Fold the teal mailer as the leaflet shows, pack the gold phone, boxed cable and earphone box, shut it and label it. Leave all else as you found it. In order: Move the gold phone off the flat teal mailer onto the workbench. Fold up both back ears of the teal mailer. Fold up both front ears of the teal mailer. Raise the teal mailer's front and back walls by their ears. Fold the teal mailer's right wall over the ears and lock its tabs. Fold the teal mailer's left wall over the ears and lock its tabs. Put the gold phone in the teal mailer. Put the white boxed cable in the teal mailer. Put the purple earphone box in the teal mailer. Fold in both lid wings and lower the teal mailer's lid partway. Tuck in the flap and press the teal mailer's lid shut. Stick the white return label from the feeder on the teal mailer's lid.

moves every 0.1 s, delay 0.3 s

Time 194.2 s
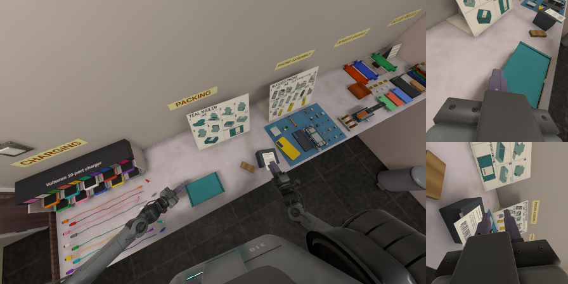C569 R589709290478526594494404526029e622623192 L458717265559553561572499431000e387623181 E480569

R499499502
hold
hold
hold
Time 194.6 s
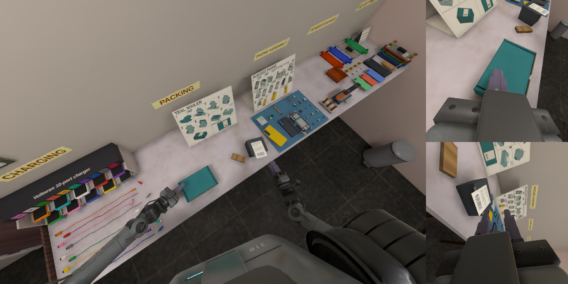C569 R585707298474526593493403525029e623622202 L456715268556553564575500434000e388622181 E480569

hold
hold
R500514504504500501500
R500529508507500502500
R498534510508500502500
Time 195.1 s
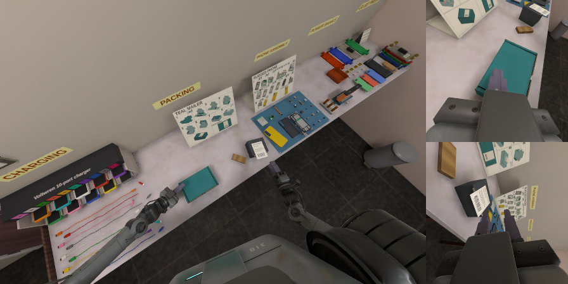C568 R584708299474526593493403525029e622622202 L455716268556553564575500434000e387622181 E480569

R499533510508501502500
R499528511506501502500
R497522512504500502500
R497514515502500501500
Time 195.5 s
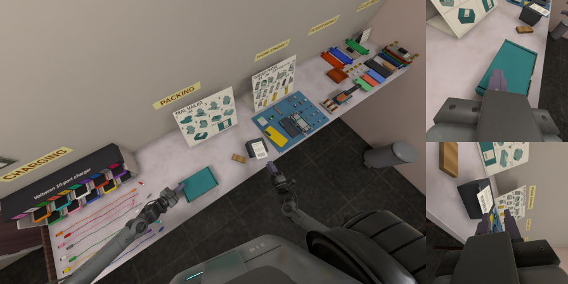C568 R584720302474515595495401515029e605637209 L455716268556553564575500434000e387622181 E480569

R496508517501500500500
R496504517
R496502516
R498501510
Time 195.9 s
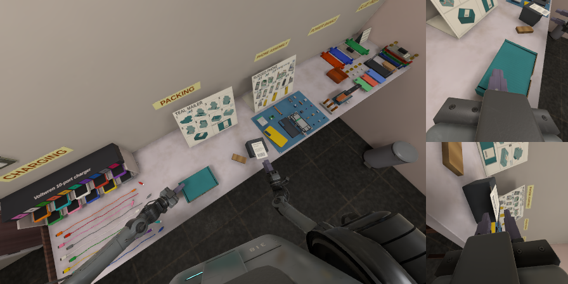C568 R582728308474509596498400509029e594644218 L455716268556553564575500434000e387622181 E480569

hold
hold
R500500499500500500470
R500499500
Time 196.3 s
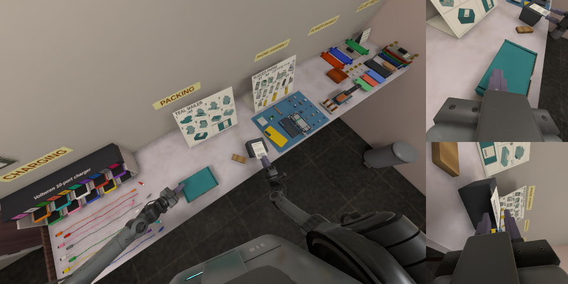C568 R581729314474509596498400508029e592645222 L455716269556553564575500434000e387622181 E480569

hold
hold
hold
hold
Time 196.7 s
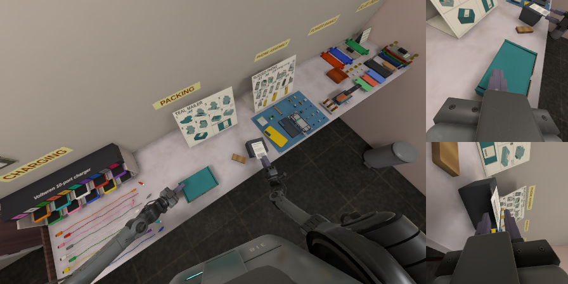C568 R581728313474509596498400508017e593645221 L455716268556553564575500434000e387622181 E480569

hold
hold
R501482499
R500464497
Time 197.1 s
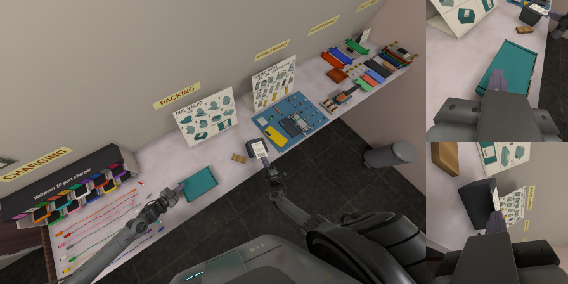C568 R581728313474509596498400508000e593645221 L455716268556553564575500434000e387622181 E480569

R498467493
R491478492
R479488491501499500500
R470495485501497500500
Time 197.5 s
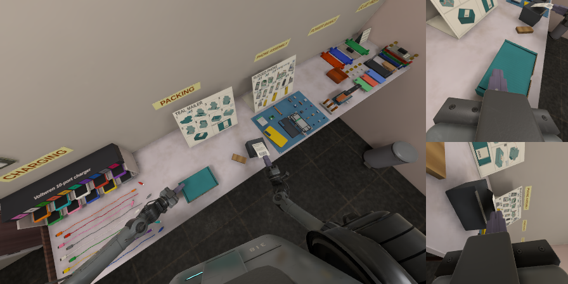C568 R581718312474509596497400509000e604639213 L455716268556553563575499434000e387622181 E480569

R461500480500496500500
R454502477500496500500
R450502476500496500500
R450502475500496500500
